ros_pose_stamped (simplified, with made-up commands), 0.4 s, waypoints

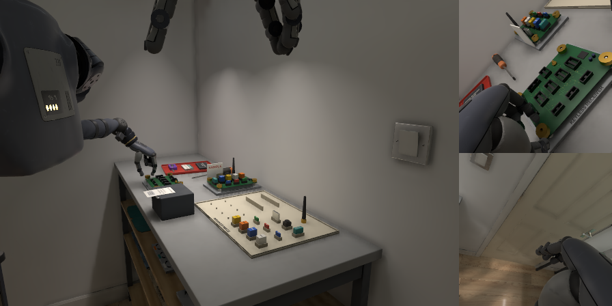R 399 -270 454, 0 0 -100, 100 0 0, 96, tips 15 -12 123, 21 106 124, 4 106 125, -13 107 122, -28 104 102. L 124 708 53, -1 0 -100, -99 -12 1, 15, tips 16 -26 124, 15 -68 126, 7 -44 66, -10 -42 59, -22 -41 53. Base. Camera 389 -574 414, 6 97 -21, 100 -6 0
right_pose: {position: {x: 0.3992, y: -0.2698, z: 0.4538}, orientation: {x: -0.707, y: -0.707, z: 0.000, w: 0.000}}
right_gripper: {position: 0.0960}
right_thumb: {thumb_x: 0.0150, thumb_y: -0.0121, thumb_z: 0.1231}
right_index: {index_x: 0.0211, index_y: 0.1056, index_z: 0.1242}
right_middle: {middle_x: 0.0040, middle_y: 0.1063, middle_z: 0.1253}
right_ring: {ring_x: -0.0125, ring_y: 0.1067, ring_z: 0.1216}
right_little: {little_x: -0.0281, little_y: 0.1044, little_z: 0.1022}
left_pose: {position: {x: 0.1243, y: 0.7082, z: 0.0530}, orientation: {x: 0.748, y: -0.664, z: -0.001, w: 0.004}}
left_gripper: {position: 0.0147}
left_thumb: {thumb_x: 0.0155, thumb_y: -0.0263, thumb_z: 0.1242}
left_index: {index_x: 0.0152, index_y: -0.0681, index_z: 0.1256}
left_middle: {middle_x: 0.0066, middle_y: -0.0439, middle_z: 0.0657}
left_ring: {ring_x: -0.0102, ring_y: -0.0416, ring_z: 0.0588}
left_little: {little_x: -0.0223, little_y: -0.0407, little_z: 0.0533}
base: {forward: 0.0000, left: 0.0000, turn_left: 0.000}

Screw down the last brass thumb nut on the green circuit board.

right_pose: {position: {x: 0.3998, y: -0.2698, z: 0.4536}, orientation: {x: -0.707, y: -0.707, z: 0.000, w: 0.000}}
left_pose: {position: {x: 0.1258, y: 0.7080, z: 0.0531}, orientation: {x: 0.944, y: -0.330, z: 0.000, w: 0.001}}
left_gripper: {position: 0.0154}
left_thumb: {thumb_x: 0.0157, thumb_y: -0.0266, thumb_z: 0.1243}
left_index: {index_x: 0.0152, index_y: -0.0677, index_z: 0.1256}
left_middle: {middle_x: 0.0066, middle_y: -0.0443, middle_z: 0.0713}
left_ring: {ring_x: -0.0102, ring_y: -0.0409, ring_z: 0.0637}
left_little: {little_x: -0.0213, little_y: -0.0398, little_z: 0.0573}
base: {forward: 0.0000, left: 0.0002, turn_left: -0.001}
